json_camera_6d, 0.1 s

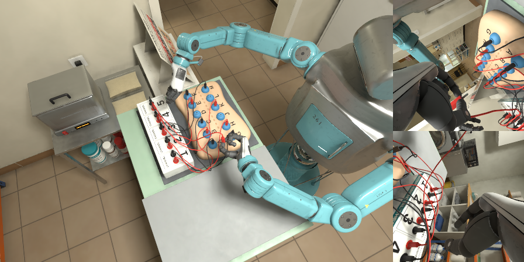R -114 -137 961, -53 52 67, 6 81 -58, 15, tips 15 26 124, 15 68 125, 7 43 74. L 92 34 865, -79 -29 54, -56 70 -44, 0, tips 19 -35 107, 20 -57 108, 7 -44 63. Base. Camera 1896, -3 -45 -89
{"right": {"position": [-0.114, -0.137, 0.961], "rotation": [0.846, 0.266, 0.462, 0.060, 0.814, -0.578], "gripper": 0.015, "thumb": [0.015, 0.026, 0.124], "index": [0.015, 0.068, 0.125], "middle": [0.007, 0.043, 0.074]}, "left": {"position": [0.092, 0.034, 0.865], "rotation": [0.252, 0.653, 0.714, -0.560, 0.700, -0.442], "gripper": 0.000, "thumb": [0.019, -0.035, 0.107], "index": [0.020, -0.057, 0.108], "middle": [0.007, -0.044, 0.063]}, "base": [0.000, 0.000, 0.000]}

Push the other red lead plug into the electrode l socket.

{"right": {"position": [-0.073, -0.117, 0.928], "rotation": [0.856, 0.279, 0.434, 0.038, 0.805, -0.592], "gripper": 0.015, "thumb": [0.015, 0.026, 0.124], "index": [0.015, 0.067, 0.125], "middle": [0.007, 0.043, 0.073]}, "left": {"position": [0.092, 0.035, 0.865], "rotation": [0.253, 0.653, 0.714, -0.560, 0.701, -0.442], "gripper": 0.000, "thumb": [0.019, -0.047, 0.100], "index": [0.021, -0.045, 0.100], "middle": [0.007, -0.045, 0.063]}, "base": [0.000, 0.000, 0.000]}
